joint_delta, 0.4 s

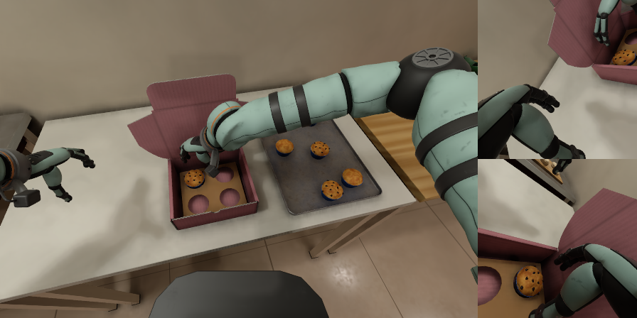R joints 95 27 -95 99 73 -44 58, 423 106 110, 0 0 -100, 49 87 0, 72, tips 13 -3 105, 21 81 106, 5 82 105. L joints -20 85 20 140 82 -72 61, 337 346 175, 0 0 -100, -99 13 0, 70, tips 13 2 104, 18 -80 105, 4 -81 105. Torso joints 302. Base. Head 0 50. Camera 104 3 572, 59 0 -81, 0 -100 0

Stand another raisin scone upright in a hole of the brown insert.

R471674474647454533470499t500500500i500500500m500500500 L497499503500501500498501t500500500i500500500m500500500 B500500500
